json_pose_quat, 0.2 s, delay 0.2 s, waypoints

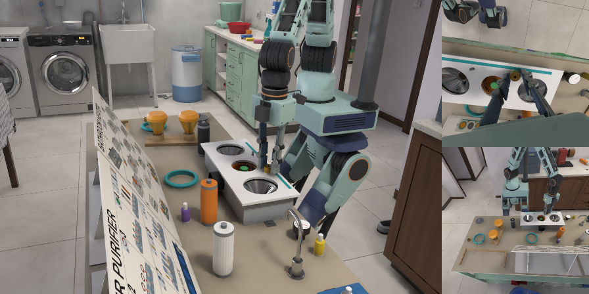R 347 318 919, 0 1 -100, -40 92 0, 31. Base. Camera 753 1117 1361, -29 -86 -41, -95 31 2
{"arm": {"position": [0.347, 0.318, 0.919], "rotation": [0.002, -0.202, 0.979, 0.002], "gripper": 0.031}, "base": [0.000, 0.000, 0.000]}

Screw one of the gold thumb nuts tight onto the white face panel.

{"arm": {"position": [0.347, 0.318, 0.918], "rotation": [0.001, -0.199, 0.980, 0.003], "gripper": 0.011}, "base": [0.000, -0.001, 0.000]}
